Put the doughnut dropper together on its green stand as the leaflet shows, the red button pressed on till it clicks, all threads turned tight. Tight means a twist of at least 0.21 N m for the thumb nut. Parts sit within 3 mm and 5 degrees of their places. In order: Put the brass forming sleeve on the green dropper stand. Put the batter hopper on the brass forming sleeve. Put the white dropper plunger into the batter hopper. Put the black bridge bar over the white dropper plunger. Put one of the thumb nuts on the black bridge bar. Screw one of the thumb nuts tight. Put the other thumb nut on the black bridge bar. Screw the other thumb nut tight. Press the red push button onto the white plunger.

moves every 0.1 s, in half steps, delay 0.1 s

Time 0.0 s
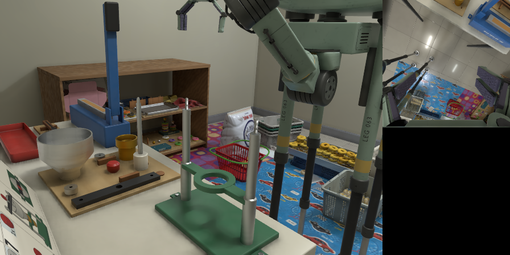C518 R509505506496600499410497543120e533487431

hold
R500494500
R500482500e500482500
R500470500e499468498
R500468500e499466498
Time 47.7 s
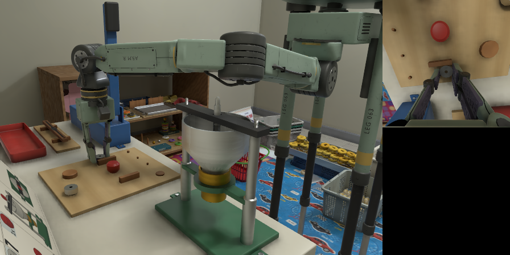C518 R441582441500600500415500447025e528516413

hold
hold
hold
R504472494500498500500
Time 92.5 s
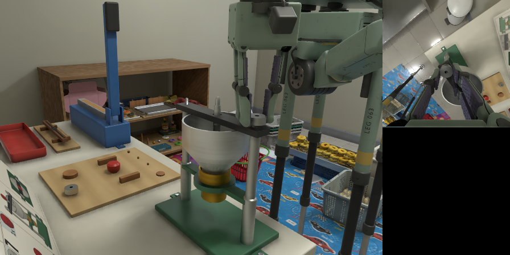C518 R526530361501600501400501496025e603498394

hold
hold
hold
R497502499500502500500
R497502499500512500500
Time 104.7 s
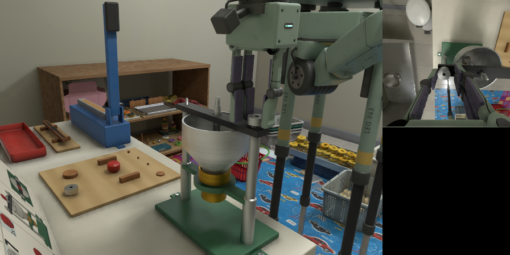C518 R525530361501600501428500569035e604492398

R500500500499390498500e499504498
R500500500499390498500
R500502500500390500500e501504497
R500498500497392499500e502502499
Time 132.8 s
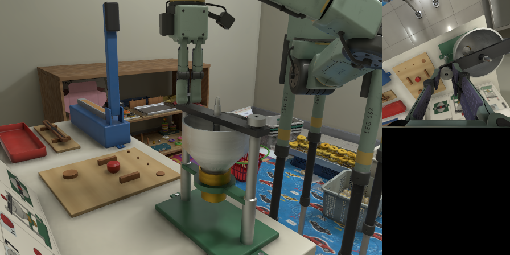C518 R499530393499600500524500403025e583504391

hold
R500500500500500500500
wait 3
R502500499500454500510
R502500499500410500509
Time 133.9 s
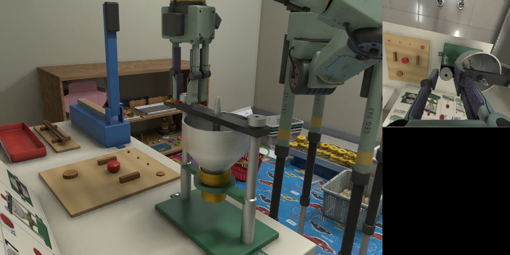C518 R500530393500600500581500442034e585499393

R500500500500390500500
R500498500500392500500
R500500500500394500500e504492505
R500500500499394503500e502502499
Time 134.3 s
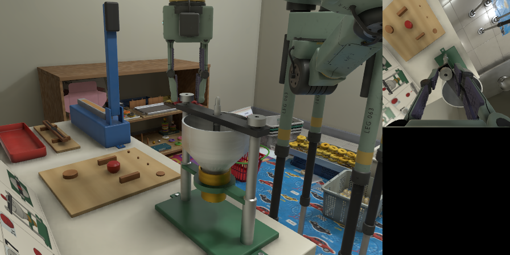C518 R500530394501600500598500519034e587491397

R500500500498390501500e501506497
R500500500500392500500e500498500
R500500500500392500500e499502498
R500500500500392500500e503500501
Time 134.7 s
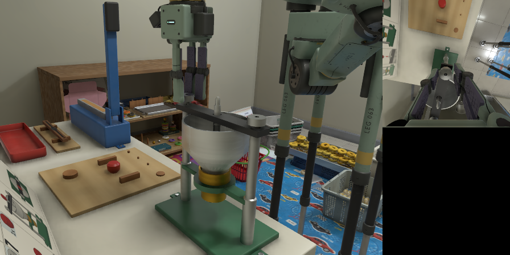C518 R500530394500600500555500583034e587492396

R500500500500390500500e500504500
R500500500500390500500e501498502
R500500500498392501500e501502497
R500500500498392501500e502498499
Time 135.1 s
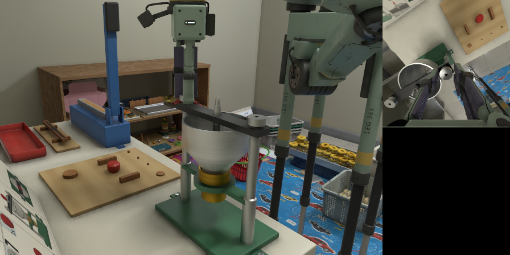C518 R500530393500600500478500598034e587492397

R500500500500394500500e500502500
R500500500500394500500e501498502
R500500500500392500500e499502498
R500500500500390500500e501498502
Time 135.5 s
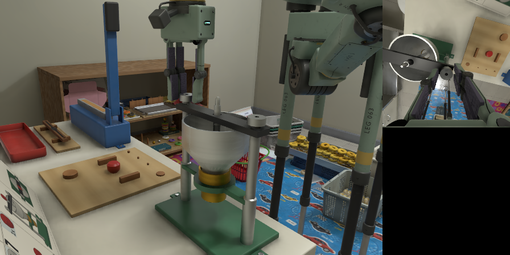C518 R500530393500600500415500553034e587492396

R500500500500392500500e500502500
R500500500498390501500e501498502
R500500500498390501500e499502498
R500500500500390500500
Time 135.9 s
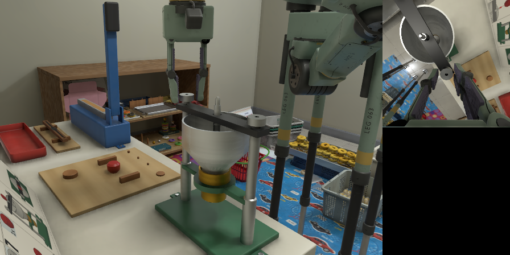C518 R500530393500600500403500476034e587492397

R500500500500392500500e500498500
R500500500500400500500e500500500
R500500500500436500500
hold
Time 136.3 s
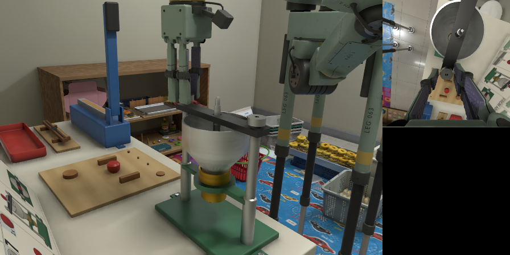C518 R500530394500600500449500414034e587491397

hold
hold
R500500500500528500478
R498500501500558500500
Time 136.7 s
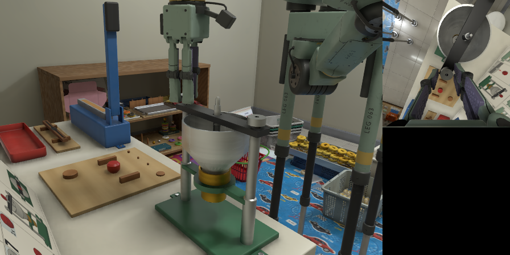C518 R500530393500600500458500409034e587490397

R498502501500586500500
R500502500500602500500
R500502500500612500500e489540481
R500502500502612499500
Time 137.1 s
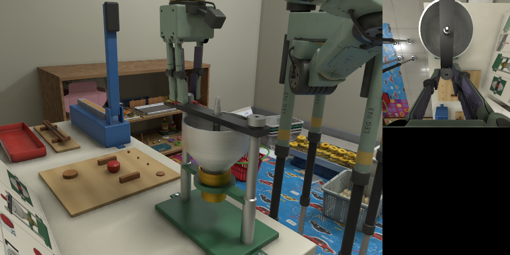C518 R500530393500600499415500447026e586495395

R498502501502612499500
R498500501502614499500e497508497
R498500501502612499500
R498500501500612500500e501496502
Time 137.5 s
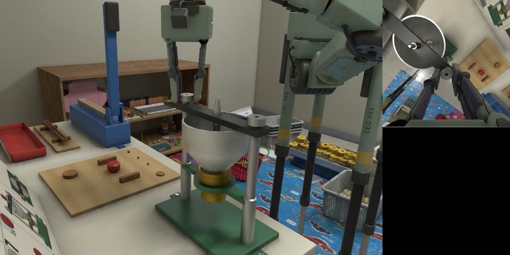C518 R500530393500600500404500526025e584501392

R499500503500612500500
R499500503500612500500e501496502
R499500503502612499500e501496502
R499500503502612499500e500502500
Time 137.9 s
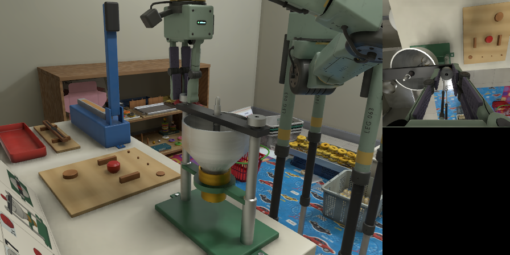C518 R500530393500600500454500589025e584501392

R499500503500612500500e500498500
R499500503500614500500
R501500502501612497500e499496503
R501500502501612497500
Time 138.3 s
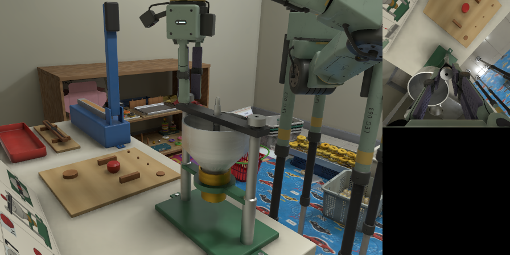C518 R500530393499600500534500594025e584501392

R502500504500614500500e501496502
R501500502502612499500e503496501
R501500502501614497500e496500500
R501500502499612498500e500498500
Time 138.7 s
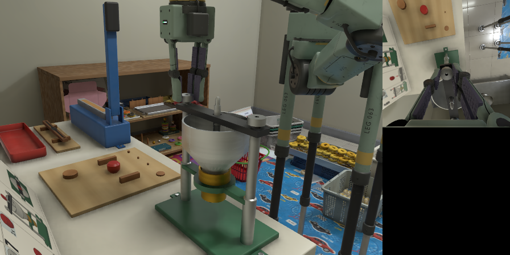C518 R499530393500600500592500539025e584501392

R501500502500612500500
R503500501501612497500e501496502
R503500501501612497500
R503500501500612500500e501496502
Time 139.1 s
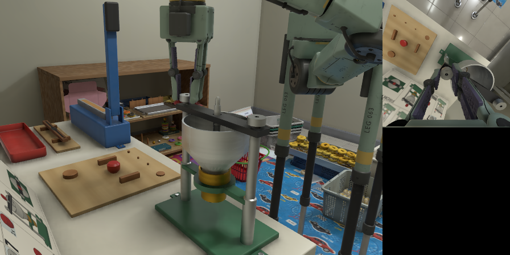C518 R499530393500600500591500458025e584501392

R503500501499614498500e501496502
R502500499499602498500
R502500499499568498500
hold
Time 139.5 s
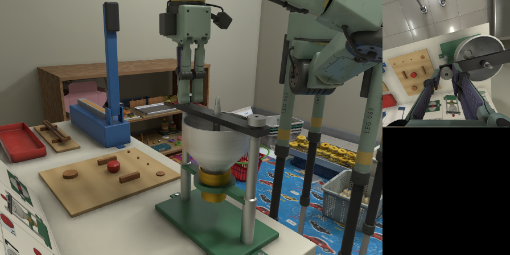C518 R500530394500600500533500405025e584502392

R500500500500504500500
hold
R500500500500492500510
R502500499500454500509
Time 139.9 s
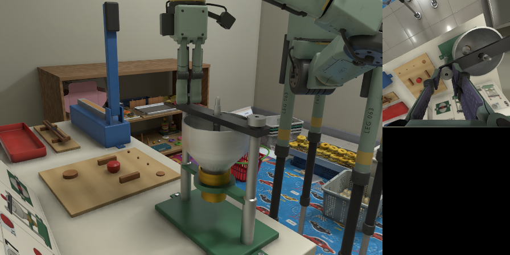C518 R500530394500600500522500402025e583503392

R502500499500416500500
R500500500500396500500e511464515
R498500501500392500500
R500498500500392500500
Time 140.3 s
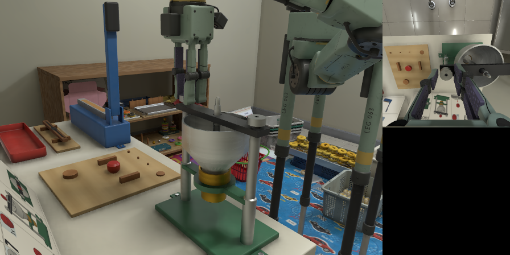C518 R500530393500600500568500426035e585498393

R502500499500392500500
R500500500500390500500e506480508
R500500500500390500500e504490505
R498500501498394501500e500500500
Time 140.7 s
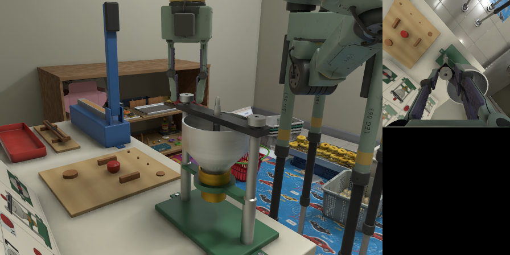C518 R500530393500600500600500498034e587492396

R500500500498392501500e502502499
R500500500501392502500e502502499
R500500500501392502500e503500501
R500500500500390500500e499502498
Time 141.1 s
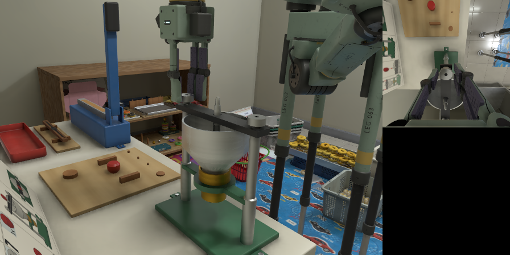C518 R500530394500600500571500570034e587492396

R500500500500390500500e500498500
R500502500500392500500e500502500
R500502500500392500500e500500500
R500500500500392500500e499502498
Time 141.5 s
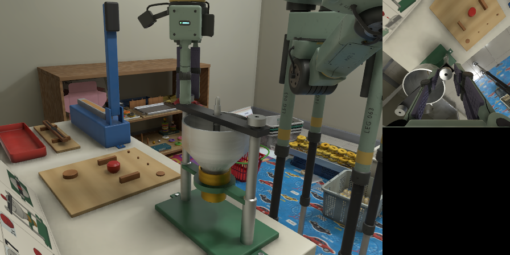C518 R500530394500600500499500600034e587492396

R500498500500392500500e500498500
R500500500500392500500e500502500
R500500500500390500500e501498502
R500502500500390500500e500502500
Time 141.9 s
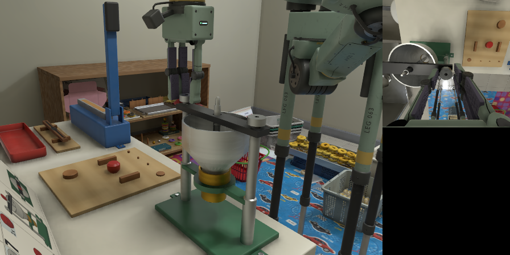C518 R500530393500600500428500569034e587492396

R500500500498392501500e500500500
R500500500500392500500e499502498
R500500500500390500500e500498500
R500500500500392500500e500502500
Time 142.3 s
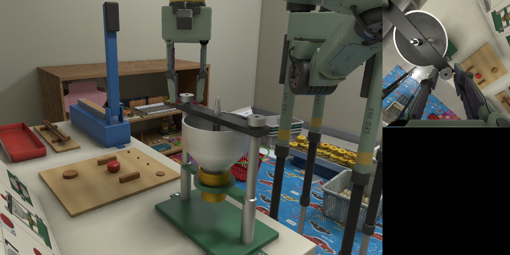C518 R500530394500600500400500495034e587492396

R500500500500390500500e501498502
R500500500500390500500
R500500500500398500500
R502500499500434500500
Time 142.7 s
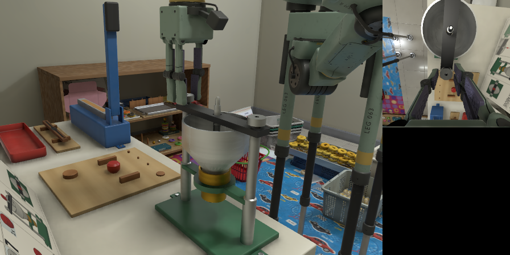C518 R500530393500600500434500425034e587491397

R502500499500476500500
hold
hold
R498500501500528500478e496516491
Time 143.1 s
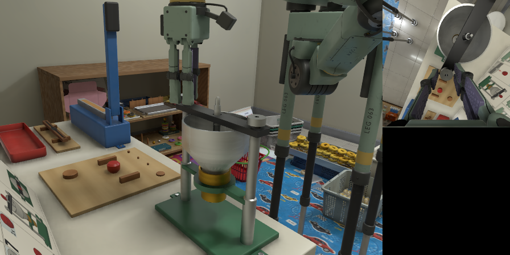C518 R500530393500600500458500409034e588487399

R498500501500560500500
R500500500500586500500
R502500499500602500500
R500500500500610500500
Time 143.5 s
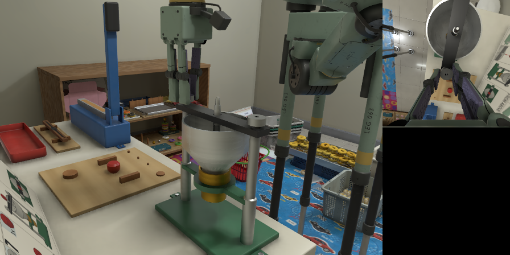C518 R500530394500600500428500431026e587492397

R500500500500614500500
R500500500500614500500
R500500500500610500500
R500500500500612500500e493514494
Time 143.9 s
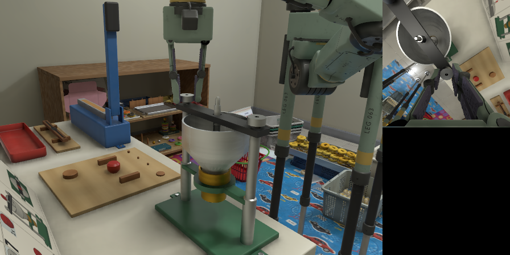C518 R500530393500600500400500505025e585498393

R498500501500612500500
R498500501500614500500e497500499
R498500501499614498500e498496501
R498500501499612498500e498498501
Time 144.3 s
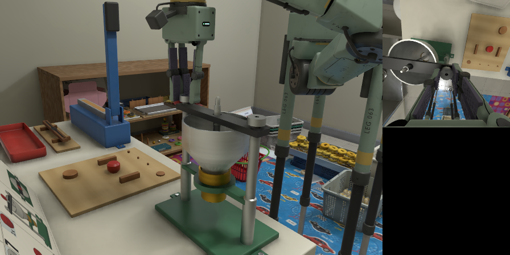C518 R500530393500600500436500577025e584501392

R498500501502610499500e499496503
R499500503502612499500
R499500503500612500500e500498500
R499500503500612500500
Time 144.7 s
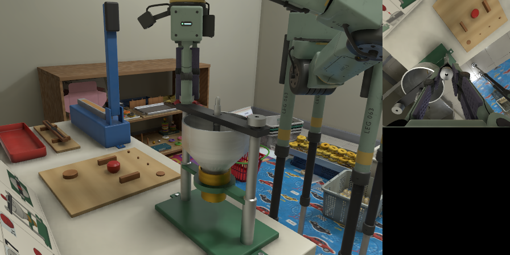C518 R500530393500600500513500599025e584501392

R499500503500614500500e501496502
R501498502500614500500e501496502
R501498502502614499500e500500500
R501498502502612499500e501496502
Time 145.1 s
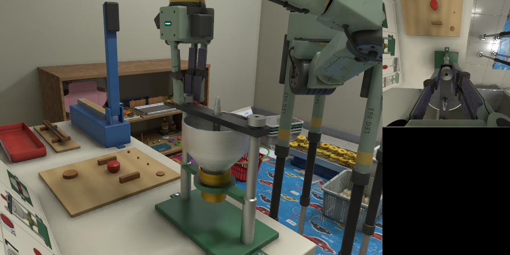C518 R500530393500600500582500558025e584501392

R502498504500612500500
R501498502499614498500e501496502
R501498502501612497500
R501498502501610497500e498498501
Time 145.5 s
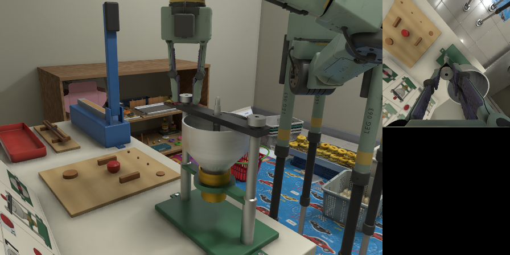C518 R499530393500600499598500478025e584501392

R503498501501612497500e499494503
R503498501500614500500
R503498501500606500500
R503498501499564498500
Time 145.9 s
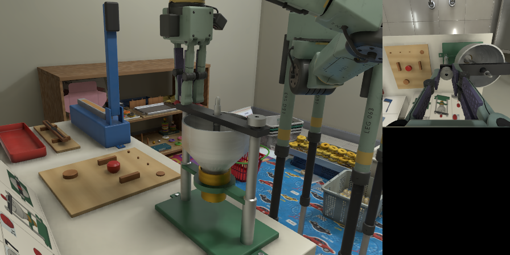C518 R499530393500600500550500414025e584502392

R500498500499524498500
hold
R502498499500500500500
hold
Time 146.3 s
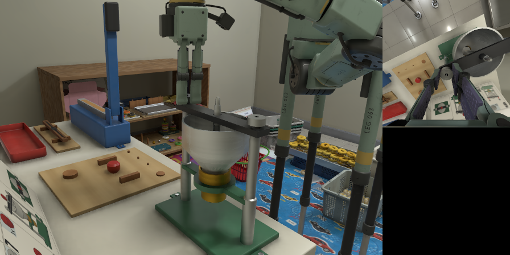C518 R500530394500600500524500403025e583504391

R502498499500492500510
R502498499500454500509
R500500500500416500500
R500500500500396500500e512468512
